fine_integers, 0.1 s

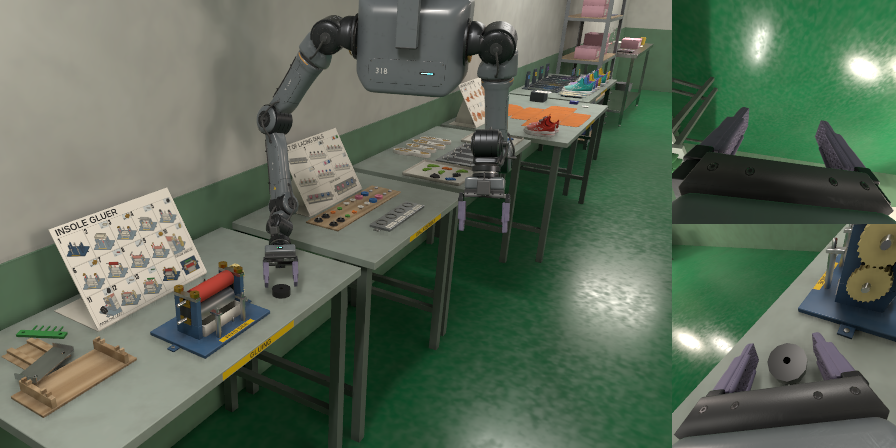R 351 -292 44, 80 34 -50, 39 -92 0, 76. L 417 280 331, 34 8 -94, 2 100 10, 94. Base. Camera 1863 321 908, -89 -26 -38, -29 96 2
35130,-29226,4393,-25056,-5093,-14485,7643,41723,27958,33139,475,27881,1289,9400,0,0,0

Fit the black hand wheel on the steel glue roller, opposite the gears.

35129,-29224,2893,-25078,-5050,-14487,7643,41715,27933,33133,477,27883,1282,9400,27,16,1
